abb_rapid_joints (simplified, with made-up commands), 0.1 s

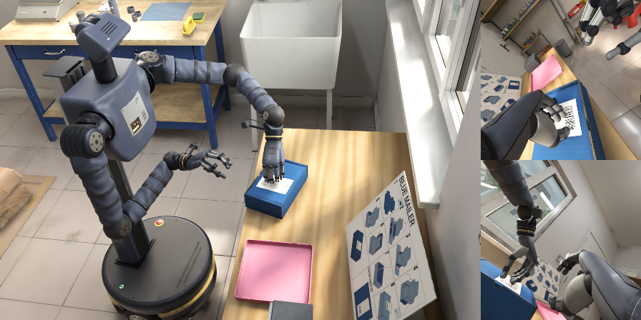R joints 8 13 -70 116 -89 -80 74, 432 -13 921, 90 -18 -39, 39 -4 92, 49, tips 15 15 124, 23 79 125, 7 79 125, -10 40 66, -22 39 59. L joints 71 31 -78 81 95 -58 -39, 575 53 861, 2 0 -100, -16 99 0, 16, tips 15 -31 124, 21 -63 125, 4 -62 125, -12 -63 122, -27 -65 109. Torso joints 656. Base. Camera 926 -1061 1961, -29 70 -65, 95 31 -9
T_ROB_R: MoveAbsJ [8.2,12.5,-69.9,115.5,-89.2,-80.2,73.7], v10, fine, tool0;
T_ROB_R: g_MoveTo 48.5;
T_ROB_R: Set_thumb [14.6,15.3,123.8];
T_ROB_R: Set_index [23.4,78.7,125.0];
T_ROB_R: Set_middle [6.6,79.0,125.1];
T_ROB_R: Set_ring [-9.8,40.4,65.8];
T_ROB_R: Set_little [-21.7,39.4,59.4];
T_ROB_L: MoveAbsJ [71.4,30.5,-78.5,80.5,95.2,-58.1,-39.2], v10, fine, tool0;
T_ROB_L: g_MoveTo 16.3;
T_ROB_L: Set_thumb [15.0,-31.3,124.2];
T_ROB_L: Set_index [21.1,-62.9,125.1];
T_ROB_L: Set_middle [4.3,-62.3,125.3];
T_ROB_L: Set_ring [-12.3,-62.9,121.9];
T_ROB_L: Set_little [-27.0,-64.7,109.3];
Set_torso [655.9];
Set_base [0.0,0.0,0.0];

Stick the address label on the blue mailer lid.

T_ROB_R: MoveAbsJ [8.3,12.5,-69.8,115.3,-89.0,-80.1,73.8], v20, fine, tool0;
T_ROB_R: g_MoveTo 49.1;
T_ROB_R: Set_thumb [14.8,15.1,123.8];
T_ROB_R: Set_index [23.4,78.6,125.0];
T_ROB_R: Set_middle [6.6,78.9,125.0];
T_ROB_R: Set_ring [-9.6,40.3,65.5];
T_ROB_R: Set_little [-21.5,39.4,59.4];
T_ROB_L: MoveAbsJ [70.8,30.0,-78.5,79.4,95.2,-57.9,-40.0], v50, fine, tool0;
T_ROB_L: g_MoveTo 15.9;
T_ROB_L: Set_thumb [15.5,-30.9,124.1];
T_ROB_L: Set_index [21.1,-61.9,125.1];
T_ROB_L: Set_middle [4.3,-62.5,125.4];
T_ROB_L: Set_little [-27.0,-64.6,109.3];
Set_base [0.2,0.0,0.0];
